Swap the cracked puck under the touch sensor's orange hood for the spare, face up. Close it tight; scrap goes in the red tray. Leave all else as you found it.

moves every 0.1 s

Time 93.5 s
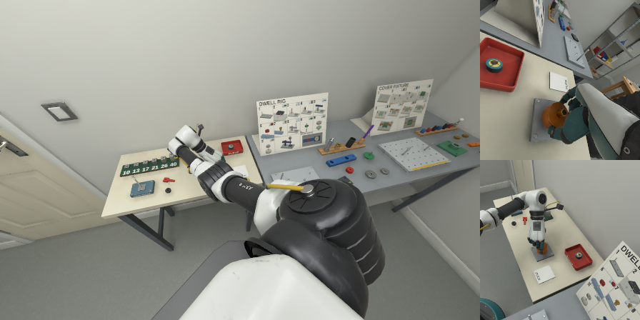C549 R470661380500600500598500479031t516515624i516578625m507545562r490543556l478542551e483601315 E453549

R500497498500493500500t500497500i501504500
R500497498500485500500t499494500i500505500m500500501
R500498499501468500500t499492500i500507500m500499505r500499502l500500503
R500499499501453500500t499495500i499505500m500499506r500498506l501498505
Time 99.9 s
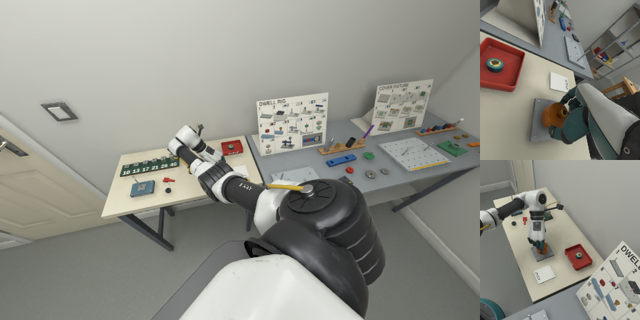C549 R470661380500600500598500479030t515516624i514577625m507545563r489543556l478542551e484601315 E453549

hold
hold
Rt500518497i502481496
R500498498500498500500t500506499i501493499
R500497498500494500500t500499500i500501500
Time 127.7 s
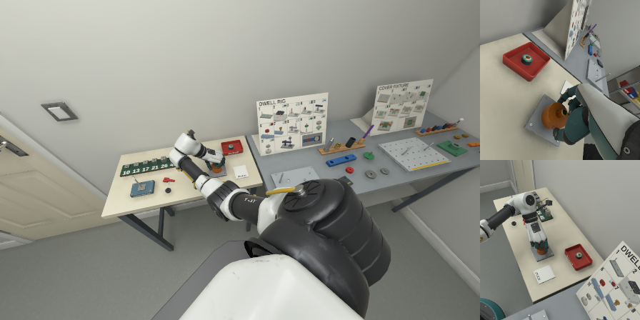C549 R470662380500600500597500525032t505516623i520580626m506545563r490543556l478542551e490614306 E453549

Rt506479500i498519500m500499505r500498504l500498504
R500494499500496500500t507476500i497527497m500500506l500499503
R500481499500485500500t507482500i497517498m500500506r500498506l501498505
R502469499501474501500t505493500i498504499m500500506r500500504l500499502
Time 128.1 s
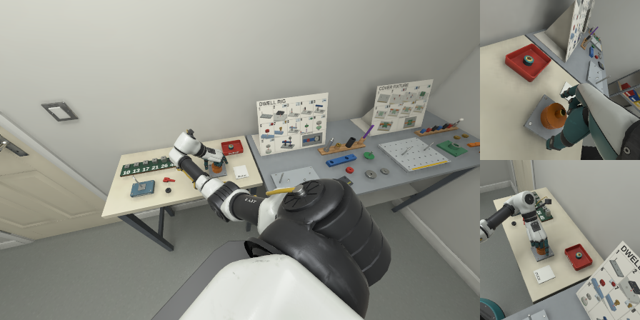C549 R470660380500600500596500528064t511495624i517602625m506544568r490541559l478540554e491615305 E453549

R507463499504469504500m500499505r500500503l500500502
R512463499507469507500i499498501m500499504r500500502l500500502
R518468500510471512500r500500502
R523473501513473516500r500500502
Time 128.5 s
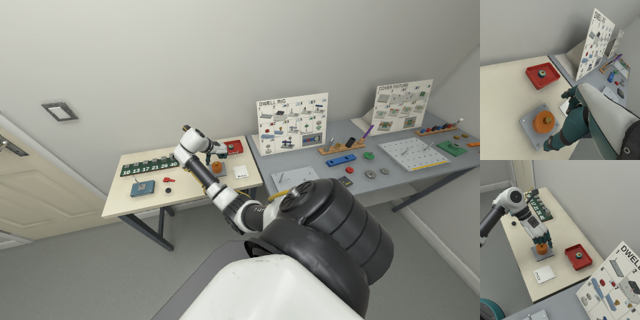C549 R473646381490599506574504567066t514492624i515602625m506544574r490541564l478540557e504624299 E453549

R526477501514474518500r500500502l501500502
R527477501515475519500
R523479501513477518500
R519482500511480516500
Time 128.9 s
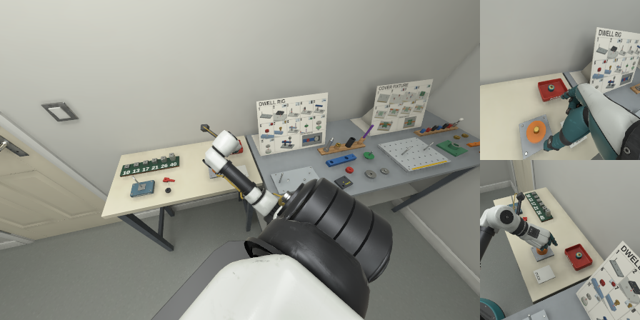C549 R482638382466593516549503587065t514492624i515600625m506543574r490541566l479540559e539627298 E453549

R515485500509483514500
R508490499505489509500
R502495499502495505500
hold
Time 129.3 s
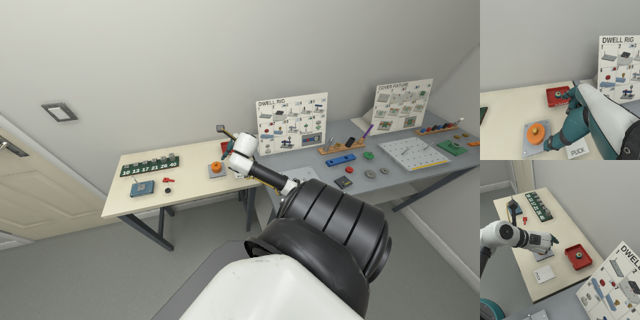C549 R485633382448584516530500595065t514492624i515600625m506543574r490541566l479540559e565614302 E453549

hold
hold
hold
hold
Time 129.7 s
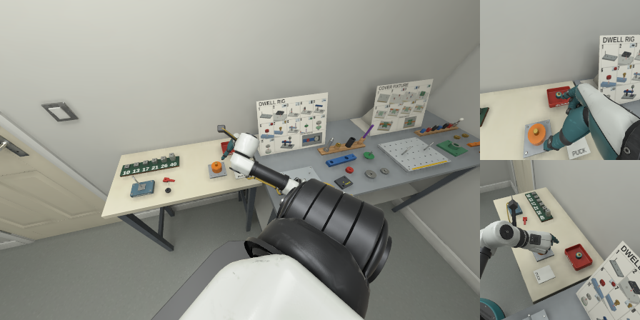C549 R486633382448584516530500595065t514492624i515600625m506543574r490541566l479540559e566614302 E453549

R500500501
hold
R499500501
hold
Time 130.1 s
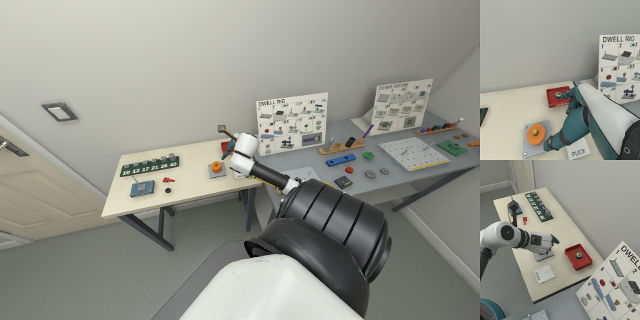C549 R486634382448584516530500595065t514492624i515600625m506543574r490541566l479540559e566614303 E453549

hold
hold
hold
hold
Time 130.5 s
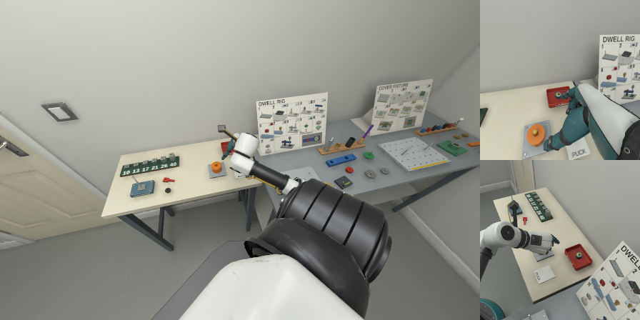C549 R486634382448584517530500595065t514492624i515600625m506543574r490541566l479540559e566614303 E453549

hold
hold
hold
hold
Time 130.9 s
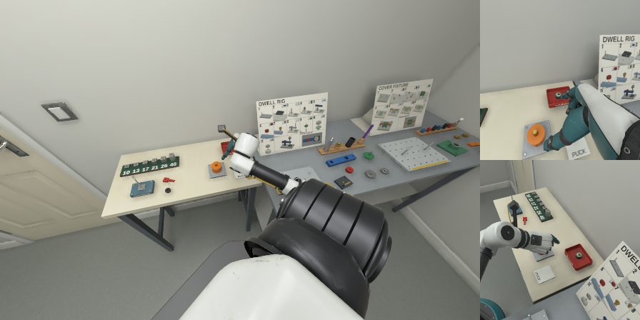C549 R486634382448584517531500595065t514492624i515600625m506543574r490541566l479540559e566614303 E453549

done
